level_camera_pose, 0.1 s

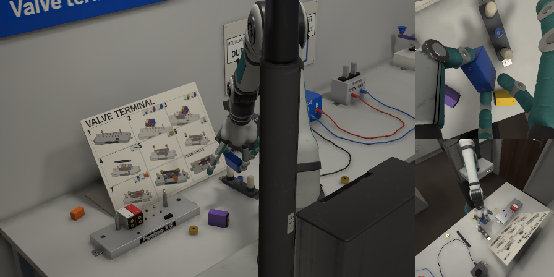R 55 794 1453, -7 95 29, 81 22 -55, 48, tips 0 -33 146, 89 -29 145, 15 21 144, -20 30 147, -90 -29 145. Base. Camera 935, -2 45 89, 100 3 0
R514698613493595529581522445048t500500500i500500500m500500500r500500500l500500500 B500500500

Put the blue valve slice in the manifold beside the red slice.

R499697607490595531579526445033t500508497r505488496
